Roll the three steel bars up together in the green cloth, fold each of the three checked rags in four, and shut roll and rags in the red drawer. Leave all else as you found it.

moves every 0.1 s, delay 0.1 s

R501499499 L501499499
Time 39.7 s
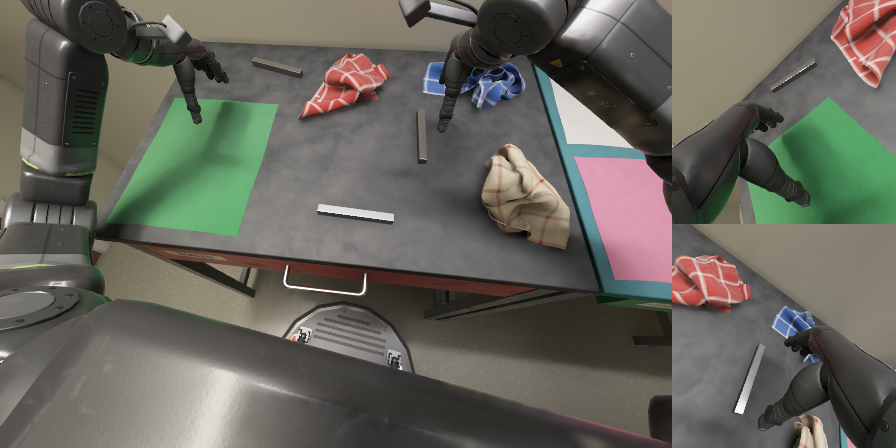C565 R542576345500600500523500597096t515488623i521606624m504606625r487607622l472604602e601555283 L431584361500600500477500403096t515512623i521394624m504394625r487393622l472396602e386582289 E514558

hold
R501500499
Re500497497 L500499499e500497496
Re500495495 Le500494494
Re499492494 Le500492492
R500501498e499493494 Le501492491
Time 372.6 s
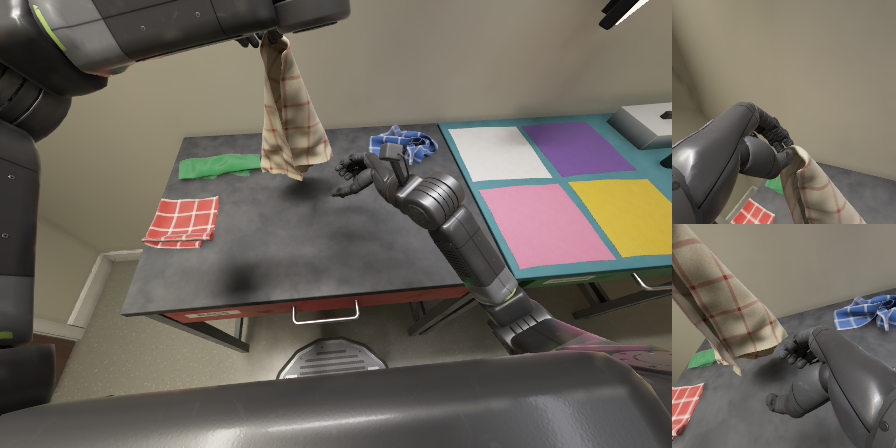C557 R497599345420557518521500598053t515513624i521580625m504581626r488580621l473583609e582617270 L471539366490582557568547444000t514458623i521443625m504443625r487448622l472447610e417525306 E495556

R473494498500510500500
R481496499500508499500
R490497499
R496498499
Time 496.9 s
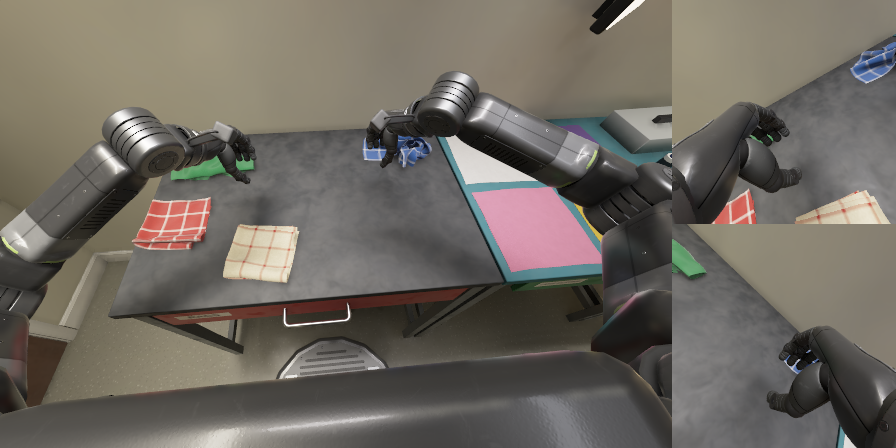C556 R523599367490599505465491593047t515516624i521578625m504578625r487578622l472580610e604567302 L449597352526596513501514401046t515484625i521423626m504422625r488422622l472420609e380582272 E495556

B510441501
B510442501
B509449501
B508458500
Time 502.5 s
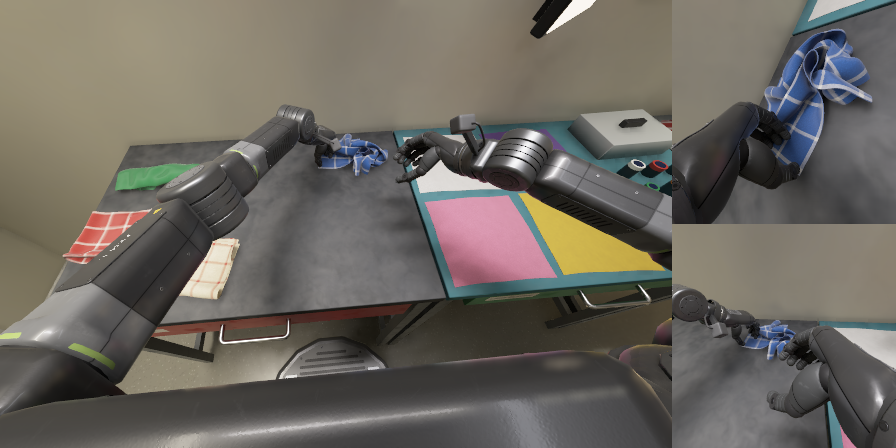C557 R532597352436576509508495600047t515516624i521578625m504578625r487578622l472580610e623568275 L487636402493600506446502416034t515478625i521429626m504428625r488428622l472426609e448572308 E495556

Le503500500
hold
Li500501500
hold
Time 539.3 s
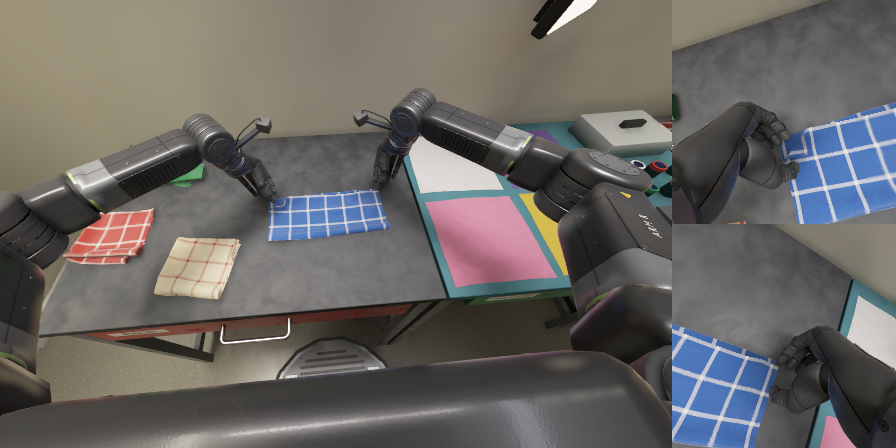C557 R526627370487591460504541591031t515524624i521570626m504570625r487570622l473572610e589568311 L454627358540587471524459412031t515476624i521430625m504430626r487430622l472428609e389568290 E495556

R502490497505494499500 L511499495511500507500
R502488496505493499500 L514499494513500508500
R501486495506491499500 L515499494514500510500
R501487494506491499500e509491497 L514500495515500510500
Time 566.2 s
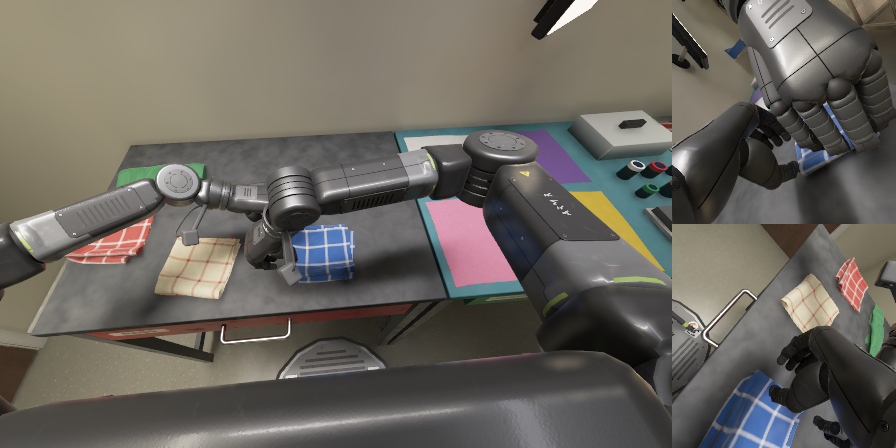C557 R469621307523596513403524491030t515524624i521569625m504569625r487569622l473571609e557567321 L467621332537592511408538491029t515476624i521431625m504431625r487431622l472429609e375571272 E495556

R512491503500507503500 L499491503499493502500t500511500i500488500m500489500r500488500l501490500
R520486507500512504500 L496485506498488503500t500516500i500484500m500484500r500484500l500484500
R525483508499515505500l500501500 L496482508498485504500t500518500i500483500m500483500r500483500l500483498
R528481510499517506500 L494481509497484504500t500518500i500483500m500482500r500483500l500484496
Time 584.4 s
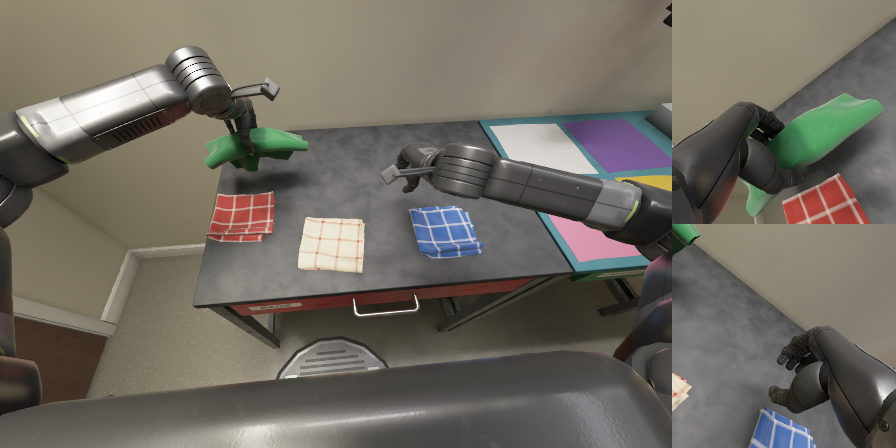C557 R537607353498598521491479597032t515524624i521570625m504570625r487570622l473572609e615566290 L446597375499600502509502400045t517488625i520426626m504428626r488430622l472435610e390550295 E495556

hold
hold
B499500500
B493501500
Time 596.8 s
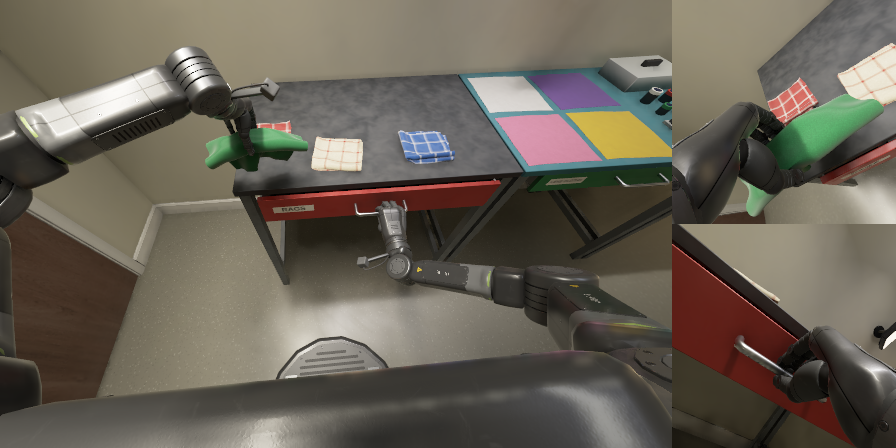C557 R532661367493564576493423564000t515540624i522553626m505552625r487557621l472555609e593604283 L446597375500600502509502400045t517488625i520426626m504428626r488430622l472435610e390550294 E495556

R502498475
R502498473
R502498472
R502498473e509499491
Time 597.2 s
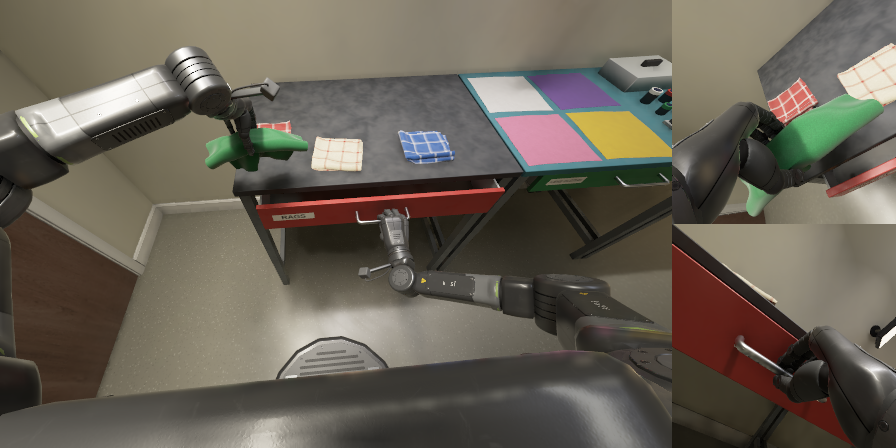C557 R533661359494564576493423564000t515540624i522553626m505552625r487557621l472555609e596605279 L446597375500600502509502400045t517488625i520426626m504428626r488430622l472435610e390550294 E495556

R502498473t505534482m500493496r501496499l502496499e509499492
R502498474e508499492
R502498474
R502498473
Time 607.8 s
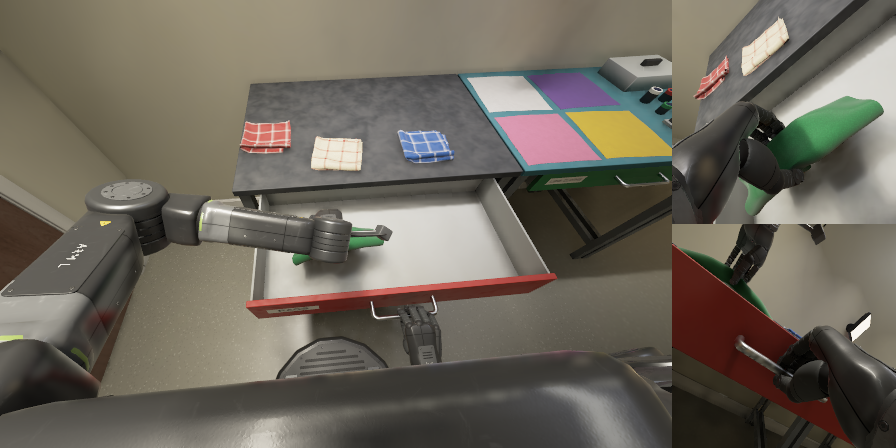C557 R539661289493564576493423564000t515540624i522553626m504552625r488557620l472555608e608606251 L496640331500600502510502400045t517488625i520426626m504428626r488430622l472435610e420577304 E495556

Le502501500
hold
Ri498484493m501496498
hold
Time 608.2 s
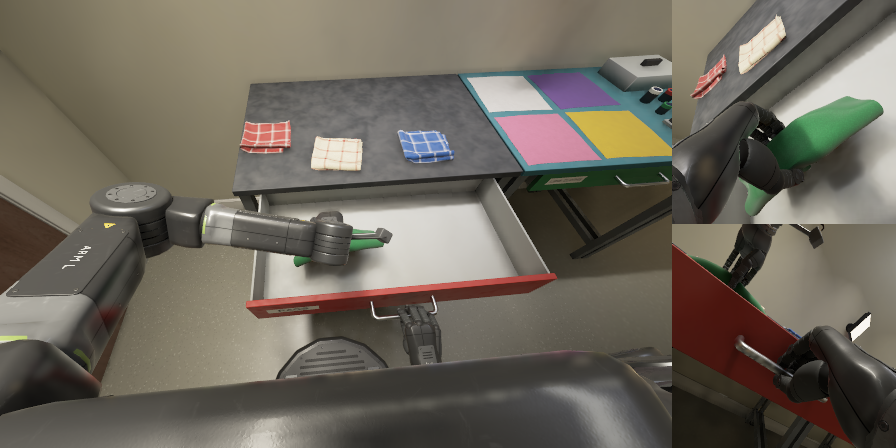C557 R539661289493564576494423564000t515540624i522553626m503552625r488557620l472555608e608606251 L496642331500600502509502400045t517488625i520426626m504428626r488430622l472435610e420578304 E495556

Ri497486494
Ri493490496
hold
Ri496485494m500495498l501497499 L499498500
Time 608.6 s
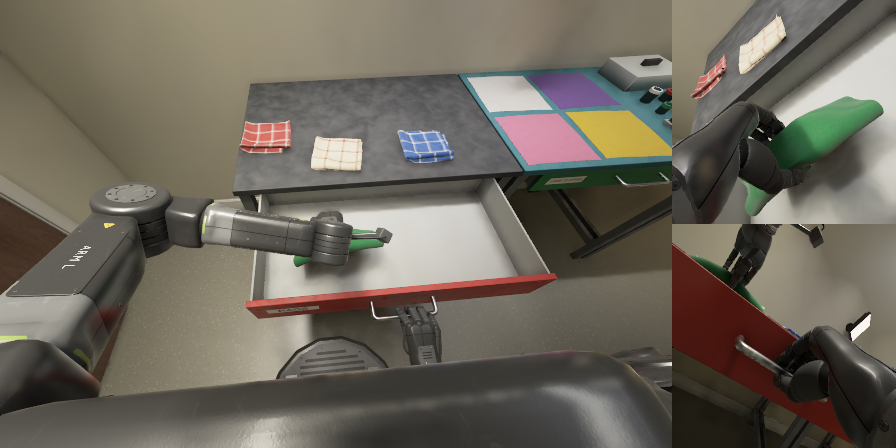C557 R539661289493564576494423564000t515540623i523553626m504552625r488557620l472556608e608606250 L496642331500600502509502400045t517488625i520426626m504428626r488430622l472435610e420578304 E495556

Rt504531484i498482491 L499502502
L499507504
Ri497483492m500496498 L499511506500501500500
Rt505531484i501479490 L499512508
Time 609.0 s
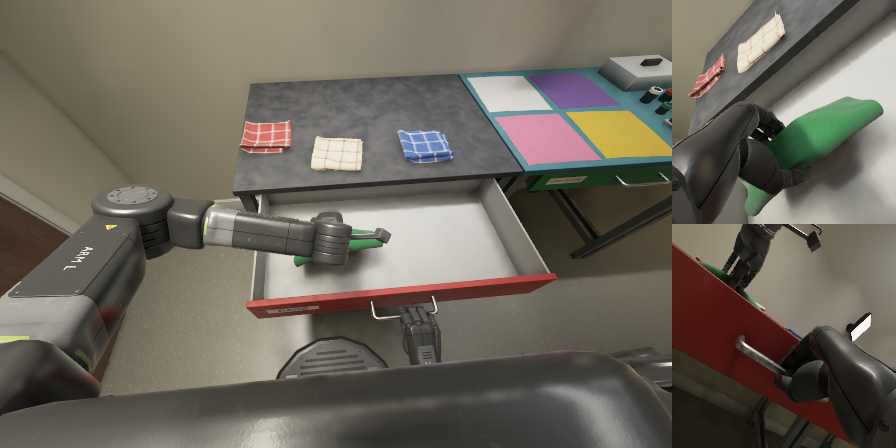C557 R539661289493564576493423564000t514540623i517553625m504551625r488557620l472556608e608606250 L496644332500600502509502400045t517488625i520426626m504428626r488430622l472435610e421579304 E495556

L498512510
Ri500481491m500497498 L498511511500501500500e502501499
Ri498483493 L498510512500502500500e502500500
L498508514e501500500
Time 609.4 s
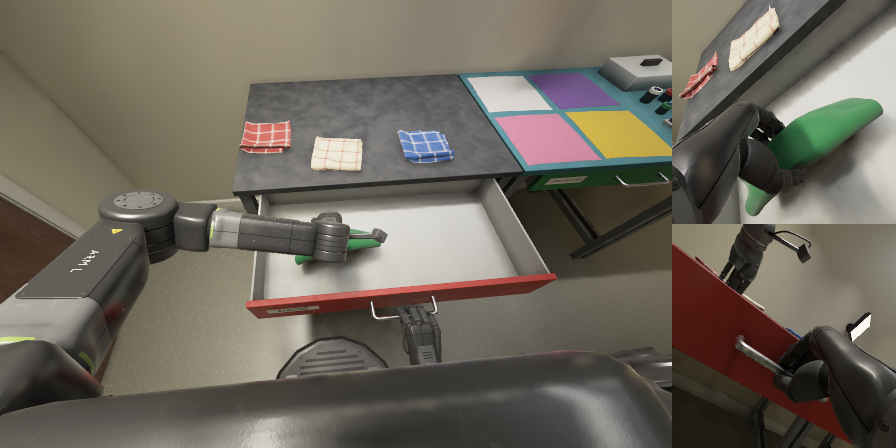C557 R539662289493564576493423564000t515540623i521552625m503551625r488557620l472555608e608606251 L495650336499600502508502400045t517488625i520426626m504428626r488430622l472435610e421581303 E495556

Ri497485493m501498499 L498508515500502499500e501501500
Ri494489495 L498507516e502500501
Ri495487494 L497506516501502499500e502500501
Ri499482491m500496497 L497506516e503501501
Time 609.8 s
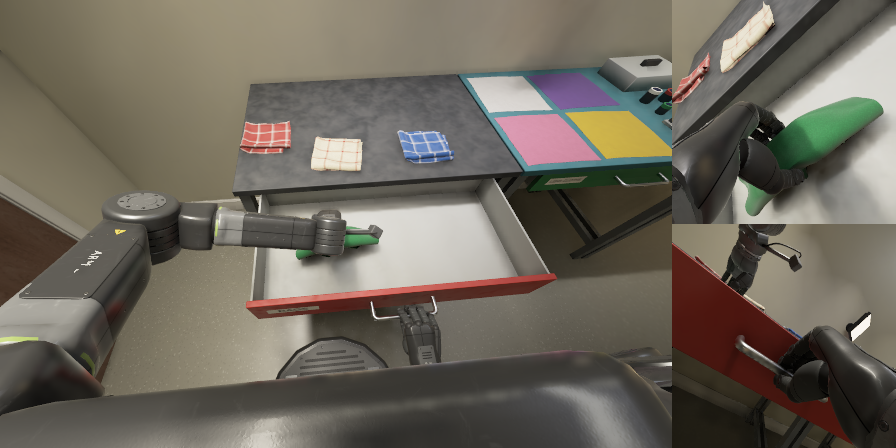C557 R539662289493564576493423564000t515541623i521553626m504552625r488557620l472556608e608606250 L495655342500600502506502400045t517488625i520426626m504428626r488430622l472435610e422581303 E495556

Ri497483492 L498507516e504501500
L498508516500501500500e505502500
Ri498483492m501497499 L498507515e505502500
Ri497485493 L498506515500501500500e506501501
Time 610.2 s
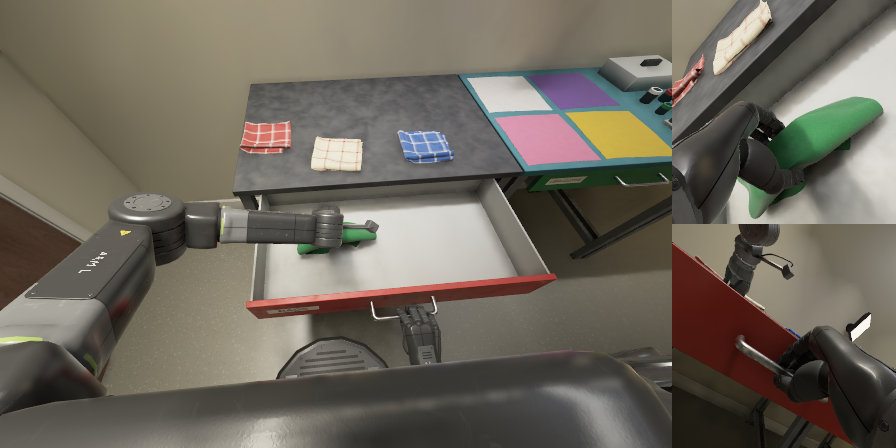C557 R539662289493564576493423564000t515541623i523552625m503551624r488557620l472556608e608606250 L494659349500600502504502400045t517488625i520426626m504428626r488430622l472435610e423582303 E495556

Ri496486494 L498506515e506501501
L497508515500501499500e507502501
Ri499482492m500496498 L497509514e507504500
Ri498483492 L498508513e508504500
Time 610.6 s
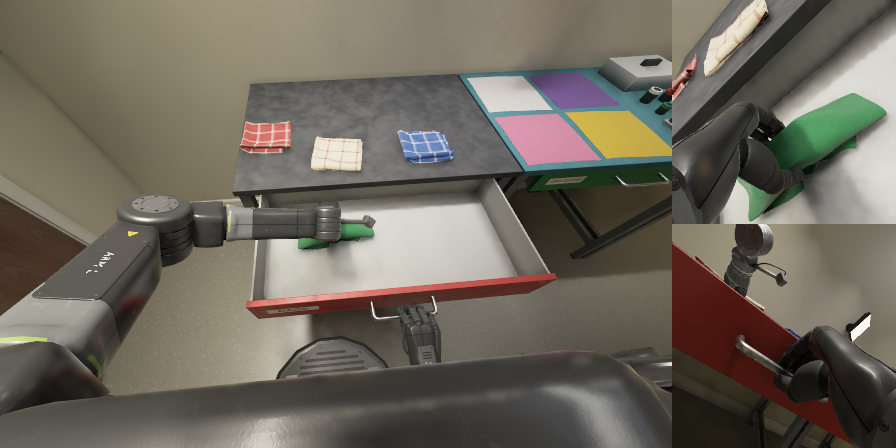C557 R539662289493564576493423564000t515541623i522553626m504551625r488557620l472556608e608606250 L494663355500600502503502400045t517488625i520426626m504428626r488430622l472435610e426583303 E495556

L499508511e509504500
Ri501479490m500497498 L498506509e508503501
Ri502478489 L498505507
L499501504501500500500
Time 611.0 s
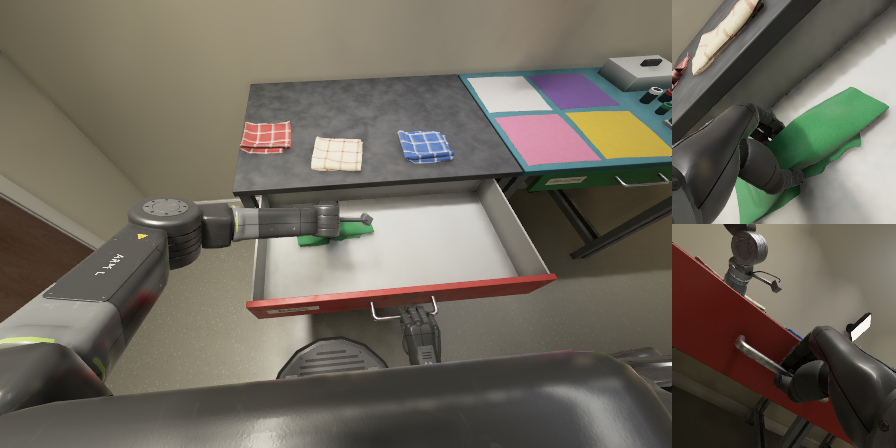C557 R539662289493564576493423564000t515541623i519552625m503551625r488557620l472555608e608606250 L493667359500600502503502400045t517488625i520426626m504428626r488430622l472435610e429585303 E495556

Ri499483492 L499500501
Ri498485493
hold
hold
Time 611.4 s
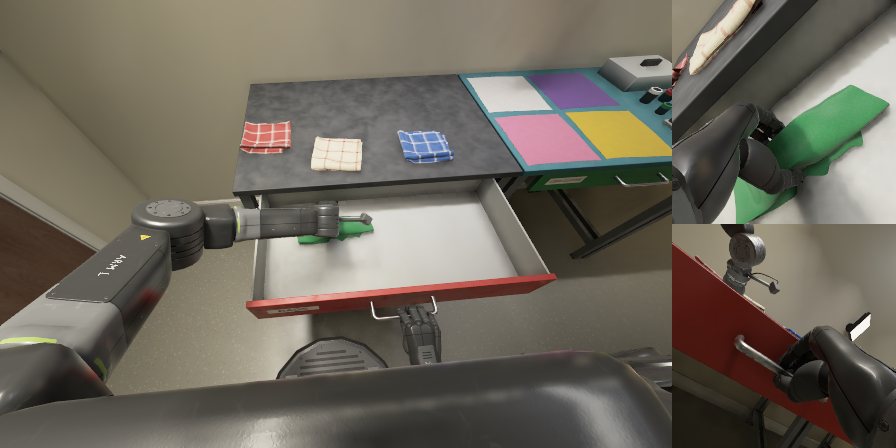C557 R539662289493564576494423564000t516540623i522552625m503551625r488557620l473555608e607606250 L493668360500600502503502400045t517488625i520426626m504428626r488430622l472435610e429585302 E495556

hold
Ri496486494
hold
hold
Ri499482491
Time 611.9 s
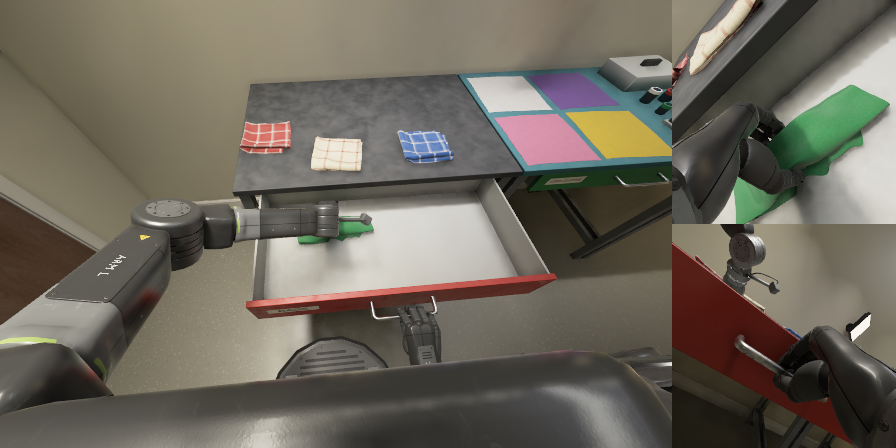C557 R539662289493564576493423564000t515541623i520553625m503551625r488557620l472556608e608606250 L493668360500600502503502400045t517488625i520426626m504428626r488430622l472435610e429585302 E495556

hold
hold
Ri500481491
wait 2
Ri498485493l500497500
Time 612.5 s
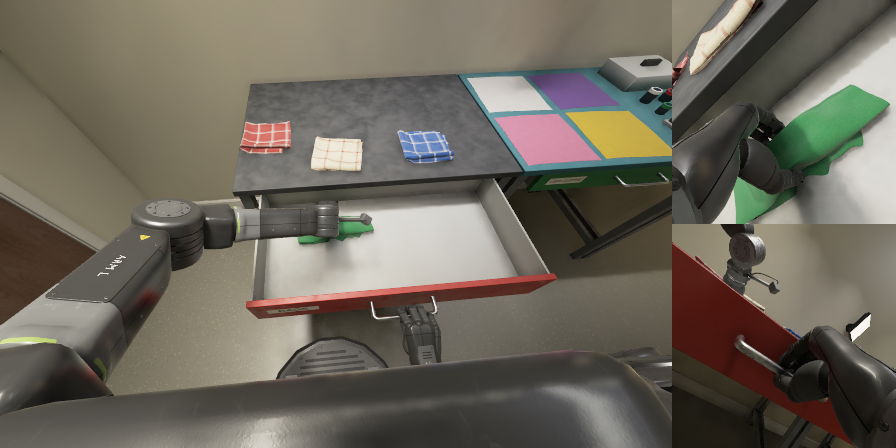C557 R539662289493564576493423564000t516540623i522552625m503551625r488557620l473555608e607606251 L493668360500600502503502400045t517488625i520426626m504428626r488430622l472435610e429585302 E495556

hold
hold
hold
hold
Rt503531484l500496499
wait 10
L500499500t502456486i501525493m500514496
L500500500t501464491i501518496m500508498r500500499l500495501
Lt499487499i501500500m500494500r500490500l499483501
L499499499t498505500i500487500m500489500r500483500l498476499
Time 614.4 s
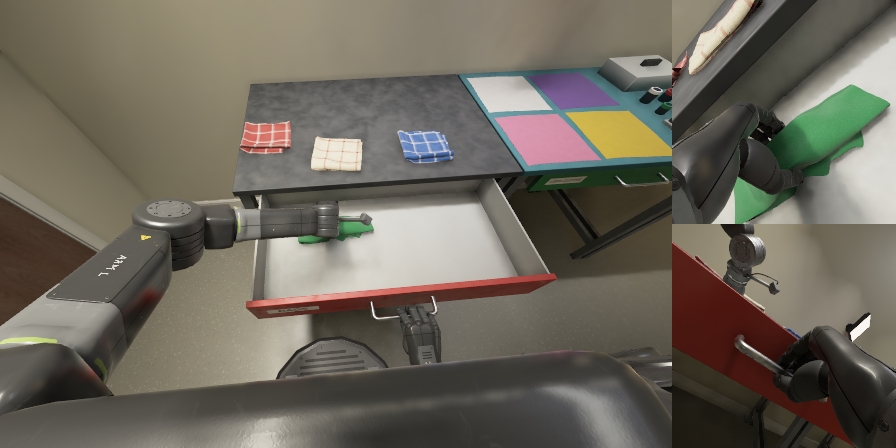C557 R539662289494564576493423564000t516540623i522552625m503551625r488557620l472555609e607606251 L493668360500600503503503400045t517488625i521426626m504428626r488429622l472434610e430585302 E495556

Lt498509500i500485499m500483499r500482500l500482499
Lt499513499i500486498m500485499l502491499
Lt500507499i500494499m500492499
Li500499500m500499500r500499500l501497499
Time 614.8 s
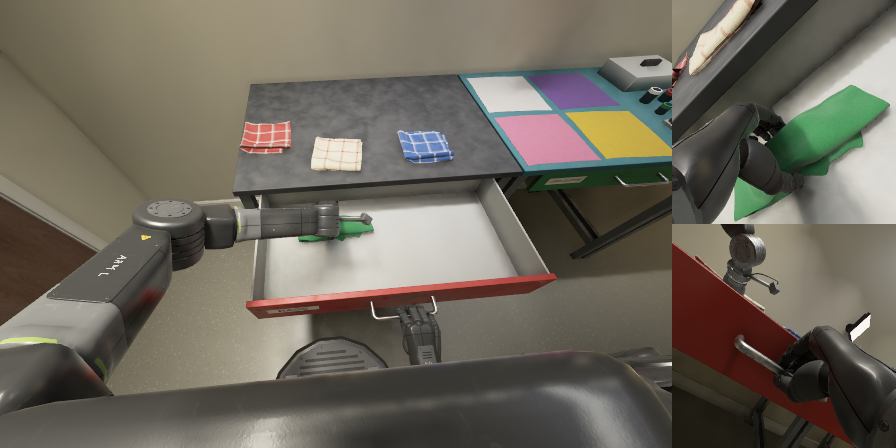C557 R539662289494564576493423564000t516540623i522552625m503551625r488557620l472555609e607606251 L493668360500600503503503400068t515494625i521411625m504411625r488411622l471411609e430585303 E495556

Lt500499500
hold
Li500501500
hold
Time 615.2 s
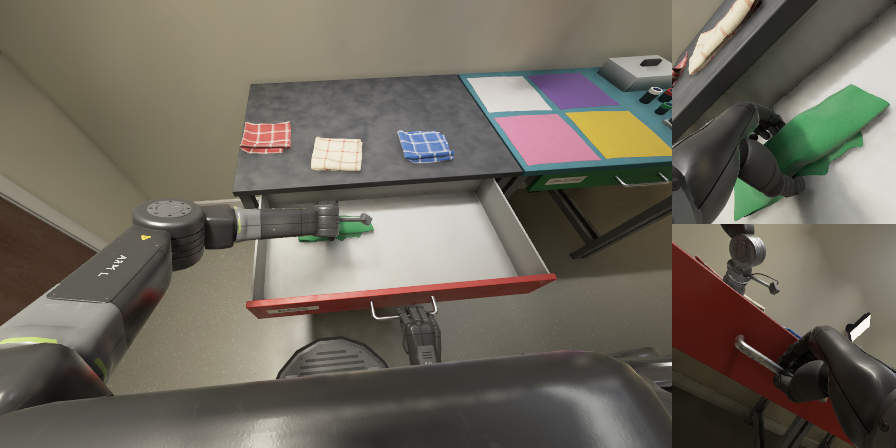C557 R539662289494564576493423564000t516540623i522552625m503551625r488557620l472555609e607606251 L493668360500600502503502400070t515496624i521410625m504410625r488410622l472408608e430585303 E495556

hold
Rt502531484m501498499l500495499 L499496499
L499492499
L499487499
L500485499
Rm500497498l501494498 L500483499
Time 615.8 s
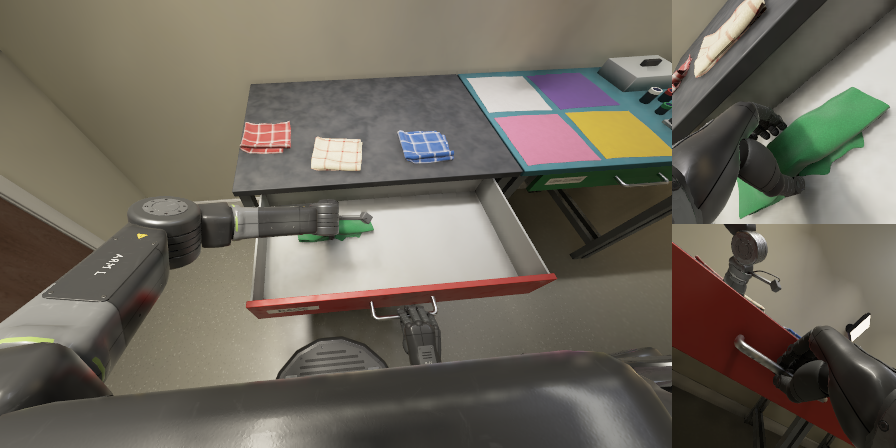C557 R539662289494564576493423564000t516540623i522552625m504551625r488557620l472555609e607606251 L493666360500600502503502400070t515496624i521410625m504410625r488410622l472408608e429584303 E495556

L499483499
L499483498
L498484498500501500500e495489504
L499484496
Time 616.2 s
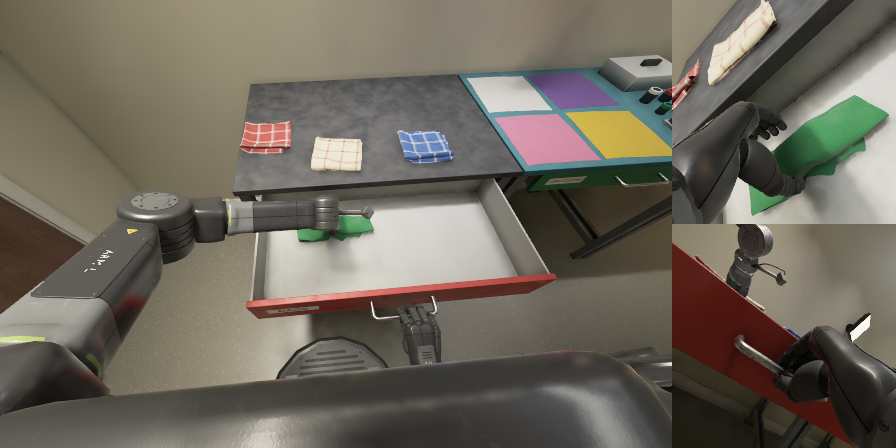C557 R539662289494564576493423564000t516540623i522552625m504551625r488557620l472555609e607606251 L493660359500600502503502400070t515496624i521410625m504410625r488410622l472408608e426582304 E495556

L498485494
L498486493
L497487493500501500500
L497490494
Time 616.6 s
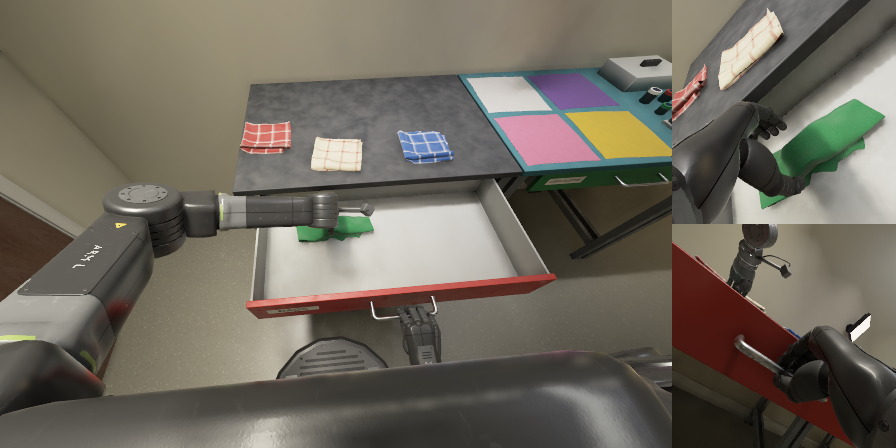C556 R539662289494564576493423564000t516540623i522552625m504551625r488557620l472555609e607606251 L493655358500600503502503400070t515496624i521410625m504410625r488410622l472408608e424579305 E495556

L498492495
hold
hold
hold
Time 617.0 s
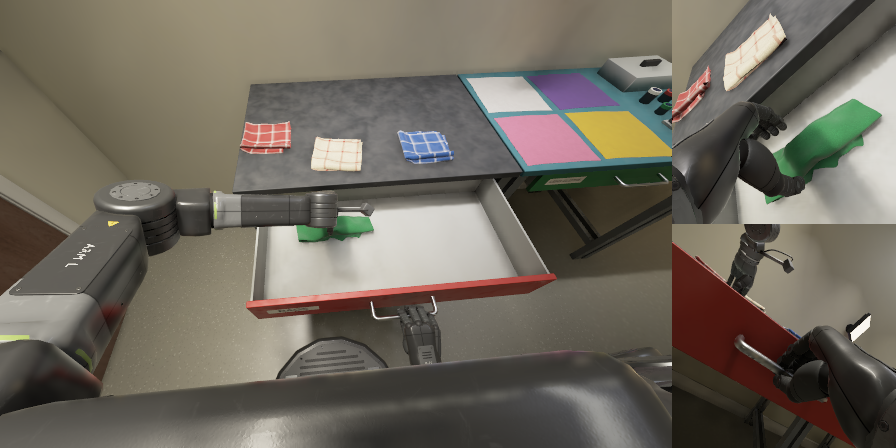C556 R539662289494564576493423564000t516540623i522552625m504551625r488557620l472555609e607606251 L492652356500600502501502400070t515496624i521410625m504410625r488410622l472408608e422577305 E495556

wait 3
L499499500
hold
hold
R499498501 L498493498500501500500t500493500i500506500m500506500r500505500l500505501
R498498503 L496487496500503500500t500488500i500512500m500511500r500511500l500511501
R498498507 L493478494500504500500t500488500i500512500m500512500r500512500l500513501
R498498511m500498500r500497499l502494498 L492474493500505500500t500499500i500503500m500504500r500507500l500506500e483482502
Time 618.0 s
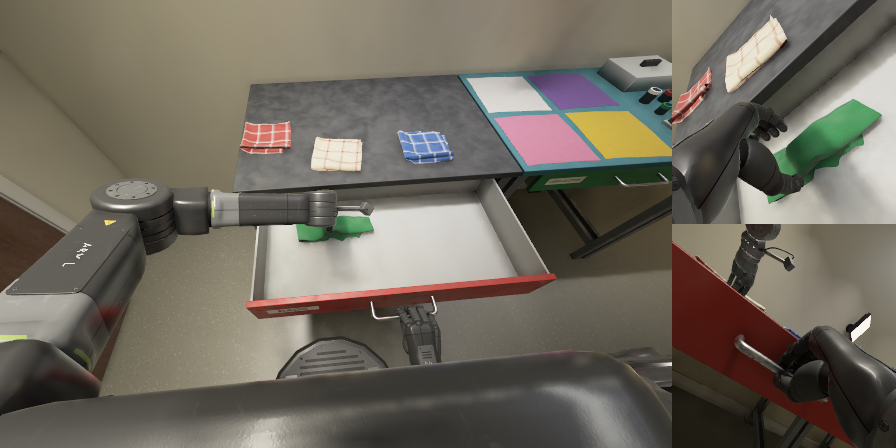C556 R539662290494564576493423564000t516540623i522552625m504551624r488556620l472555609e607606251 L492650356500600503500503400059t515490624i521416625m504416625r488414622l472414609e420576305 E495556

R498498514 L490472494500506500500t501491499i500504499m500502499r500506500l500504500e481479502
R497498514 L490472496500506500500t500500501i500502500m500502500r500502500l500501500
R497498514 L488473497500506500500t500496500i500505500m500505500r500504500l500503500
R498498513 L488473498501506500500t500498500
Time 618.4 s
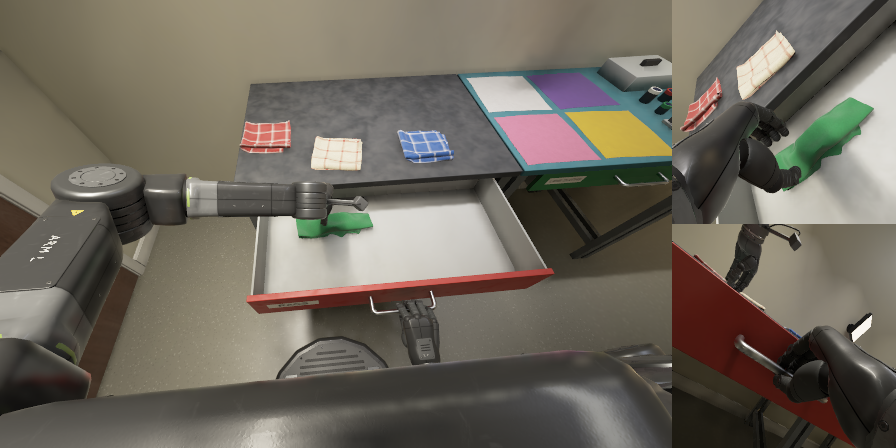C556 R539661293494564576493423564000t515540624i522552625m504551625r488556620l473555609e608606252 L489640353500600503492503400044t515482624i521423625m504422625r488424622l472422610e414569306 E495556

R498498513 L487475499500506500500t501486497i500506499
R498498513 L487475500500507500500t500499500i500501500
R498498513 L486476501500510501500t500493499i500504500m500503500e481479495
R498498513 L485476502501513501500t499505501i500498501m500501500e480477494
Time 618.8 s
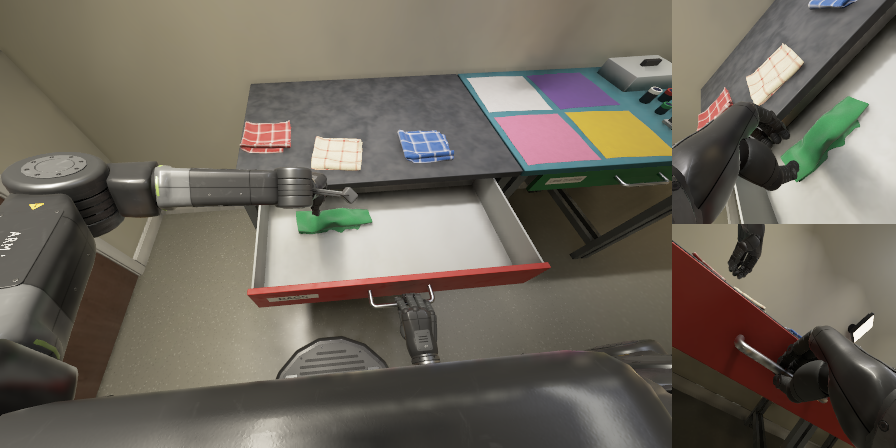C556 R539661298494564576493423564000t515540624i522552625m504551625r488556620l473555609e608606254 L484630353500600504485504401032t516475623i521428625m504426625r488426622l472424610e407563304 E495556

R498498513 L484477504501515501500
R498498513 L483478505501515501500m500499500
R498497513 L482479507500515502500
R498497513 L481479509500515502500
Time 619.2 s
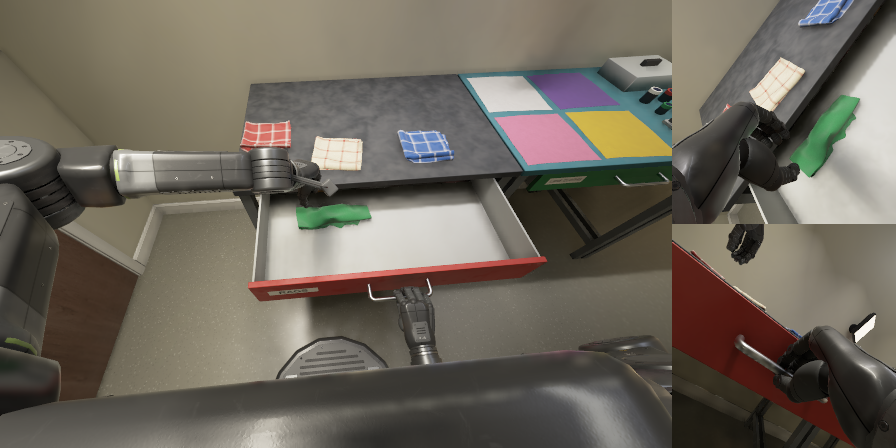C556 R538661302494564576493423564000t515540624i522552625m504551625r488556620l473555609e608605256 L479622354499600505467504406037t515479624i521427626m504427625r488426622l472424610e399555301 E495556

R498497514 L479480511500515502500
R498498513 L479480512501515502500
R498498512 L479482513501514502500
R498498511 L481484512501512501500
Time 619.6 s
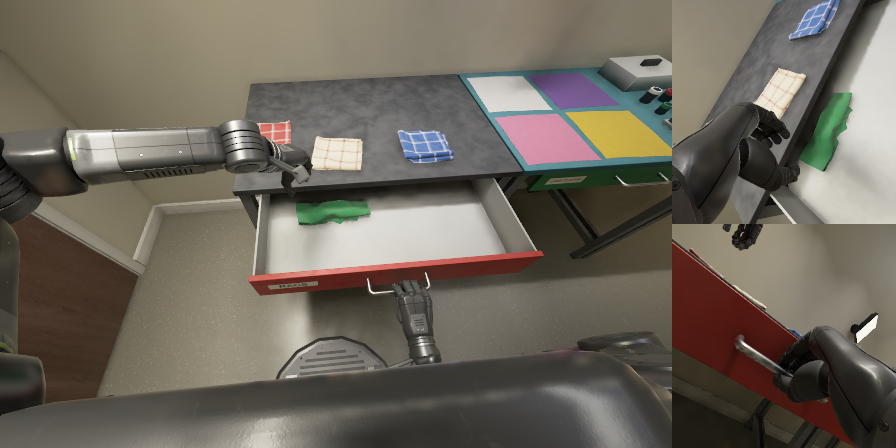C557 R538661306494564576493423564000t515540624i522552625m504551625r488556620l473554609e607605257 L472614358497600506449504414037t515479624i521427626m504427625r488426622l472424610e393548298 E495556

R498497509 L485488510501510501500e494488495
R498497508 L489490508501507501500
L494495505500504501500
L497498502
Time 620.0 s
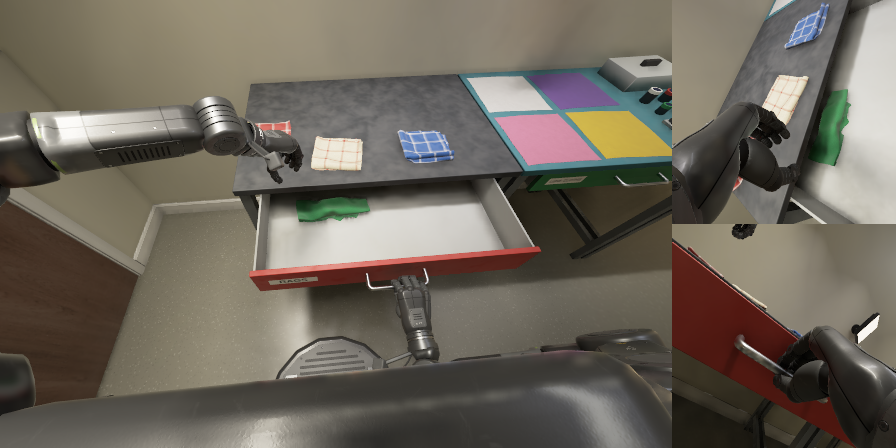C557 R538661309494564576493423564000t515540624i522552625m504551625r488556620l473554609e607605258 L466610362497600508438504422037t515479624i521427626m504427625r488426622l472424610e390543295 E495556

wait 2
Rt502524489i498490496l501496499
Rt500508497i499496499m500499500r500499500l500499500
Rt500499500i500501500m500501500r500501500l500501500
R499498501t500499500i501501500m500502500r500502500l500502500
Rt500500499i501502500m500503500r500503500
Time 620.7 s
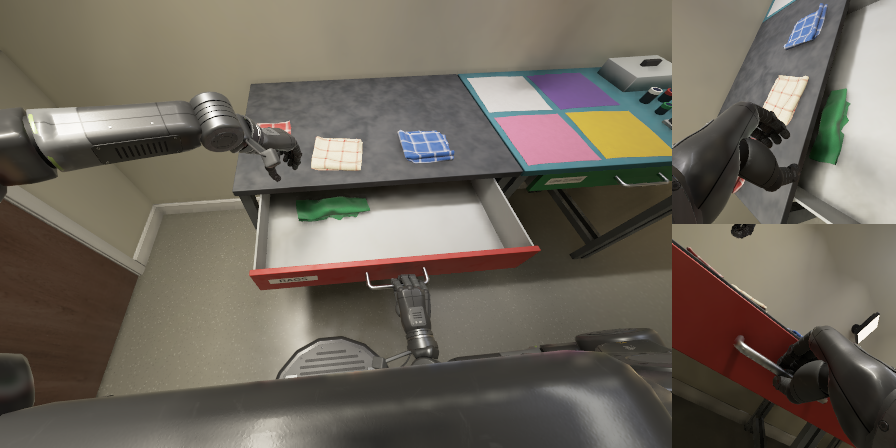C557 R537661309493564576493423564000t515538624i521552625m504551626r488556620l472555609e607605258 L466609362496600507437503423037t515479624i521427626m504427625r488426622l472424610e390543295 E495556

Rt501500499i500503500m500503500r500503500l500502500
Rt501497500i500506500m500507500r500506500l500507500
Rt501489500i500512500m500512500r500511501l501508500
Rt500483500i500515500m500512499r500511501l500512501
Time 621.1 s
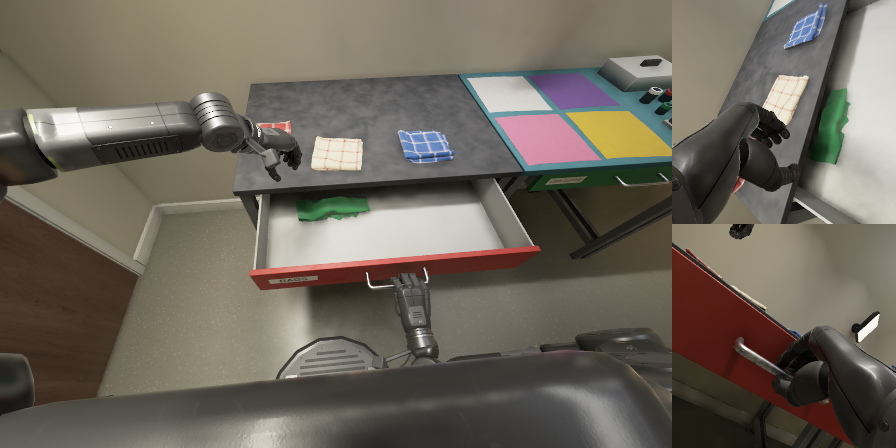C557 R537661309493564577494423564006t515535624i522556625m504555625r488560620l472558609e607605258 L466609362496600507437503423037t515479624i521427626m504427625r488426622l472424610e390543295 E495556

Rt500488500i499512500m500512500r500511501l500511501
Rt500496500r500505501l499509500
Rr500501500
Rr500498500
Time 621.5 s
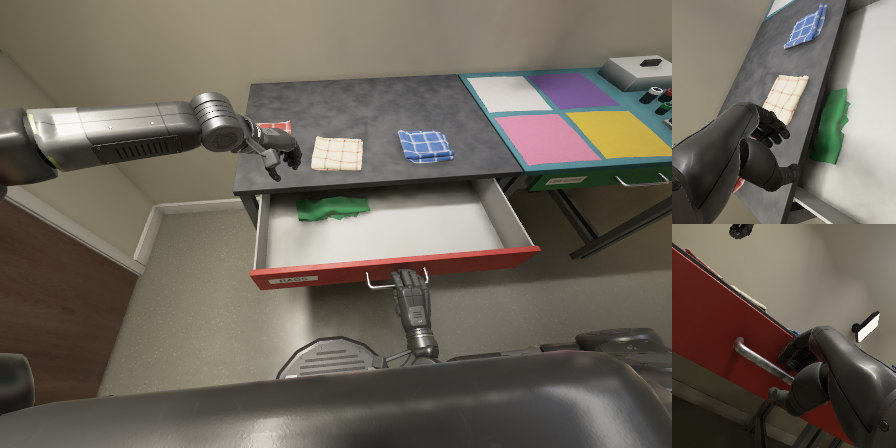C557 R537661310493564576494423564034t515521624i521570625m504569625r488573622l473572610e607605258 L466609362496600507437503423037t515479624i521427626m504427625r488426622l472424610e390543295 E495556

hold
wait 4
R499500500e499499504
hold
hold
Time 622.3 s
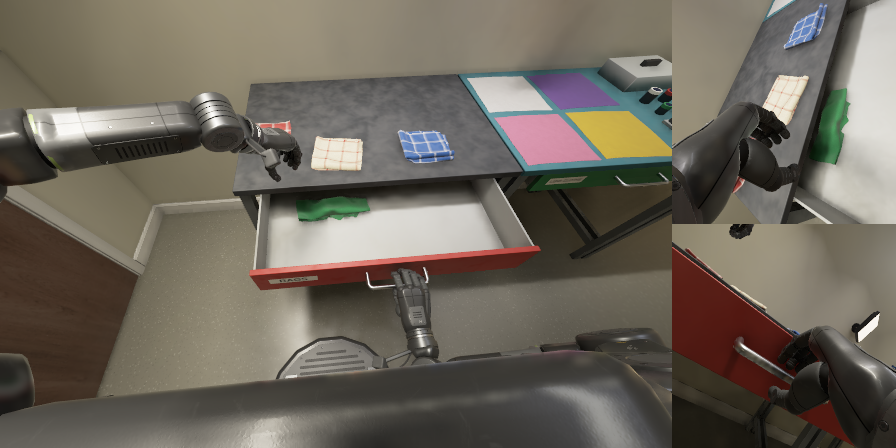C557 R537661309493564576494423564034t516522624i521571625m504571625r488571621l472574609e607605259 L466609362496600507437503423037t515479624i521427626m504427625r488426622l472424610e390543295 E495556

hold
R500499500
hold
R501496496t499498500i500503500m500503500r500503500l500502500
R501492488
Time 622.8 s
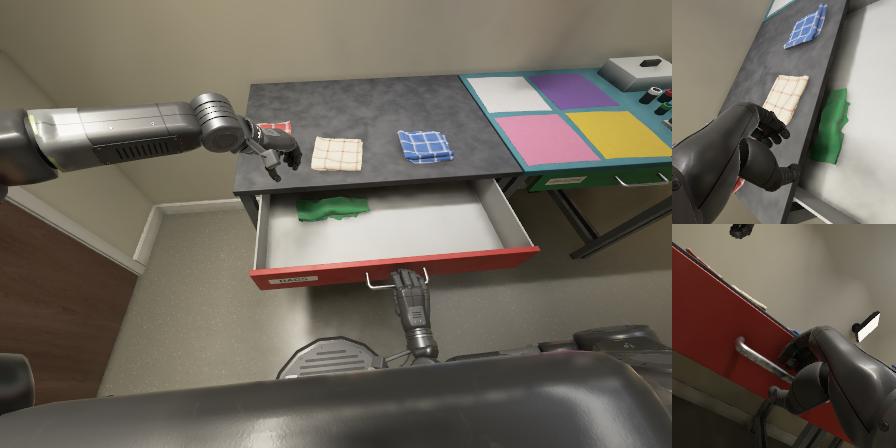C556 R537661310493564576494423564034t516522624i521571625m504571625r488571621l472574609e607605259 L466609362496600507437503423037t515479624i521427626m504427625r488426622l472424610e390543295 E495556

R502485480i500502500
R502478478
R501471485498499499500
R500465497495497499500
